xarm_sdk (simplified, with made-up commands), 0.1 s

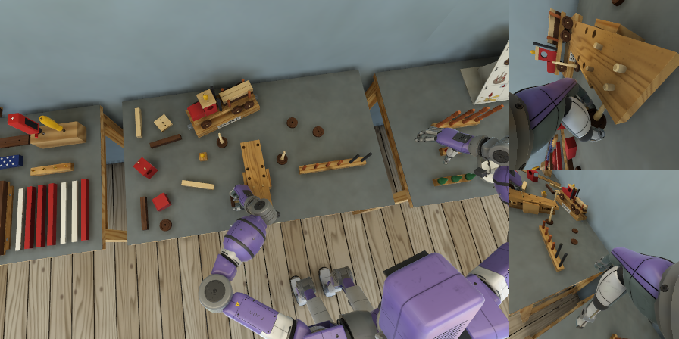R 509 -381 237, 0 0 -100, 88 48 0, 96, tips 15 -12 123, 21 106 124, 4 106 125, -13 107 122. L 548 328 44, -5 59 -81, -99 9 13, 28, tips 13 -17 124, 15 -74 125, 6 -45 62, -10 -43 56. Base. Camera 370 289 1181, 24 -6 -97, -26 -96 0
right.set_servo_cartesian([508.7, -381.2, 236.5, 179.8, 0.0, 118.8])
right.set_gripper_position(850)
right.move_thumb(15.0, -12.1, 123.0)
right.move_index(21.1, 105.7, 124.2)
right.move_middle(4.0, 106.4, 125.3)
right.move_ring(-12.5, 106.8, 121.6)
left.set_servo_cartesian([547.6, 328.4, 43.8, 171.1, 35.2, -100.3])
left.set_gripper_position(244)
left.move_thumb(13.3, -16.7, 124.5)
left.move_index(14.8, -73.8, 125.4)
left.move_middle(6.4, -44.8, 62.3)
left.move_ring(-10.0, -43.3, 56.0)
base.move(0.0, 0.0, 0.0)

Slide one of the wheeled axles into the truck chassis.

right.set_servo_cartesian([508.6, -381.6, 236.4, 179.8, -0.1, 118.8])
right.move_thumb(14.9, -12.0, 123.1)
right.move_index(21.1, 105.6, 124.3)
right.move_middle(3.9, 106.3, 125.3)
right.move_ring(-12.6, 106.7, 121.6)
left.set_servo_cartesian([546.4, 319.4, 43.6, 171.9, 27.1, -98.9])
left.set_gripper_position(80)
left.move_thumb(16.3, -28.7, 122.5)
left.move_index(15.8, -61.8, 123.4)
left.move_middle(6.4, -44.9, 62.2)
left.move_ring(-10.0, -43.4, 56.0)
